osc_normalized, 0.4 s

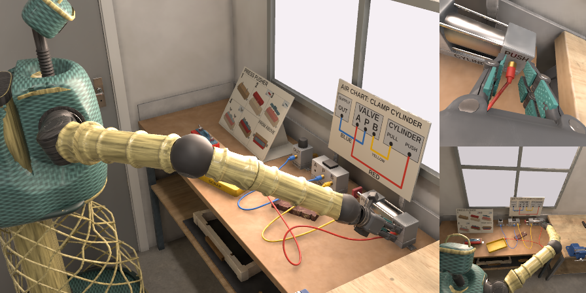R 1014 -644 73, 78 11 -62, 19 -98 7, 35. Camera 211 -1718 1109, 21 84 -49, 96 -27 -5

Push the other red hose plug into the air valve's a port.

[-0.068, 0.016, 0.162, 0.002, 0.000, 0.013, 0.38]
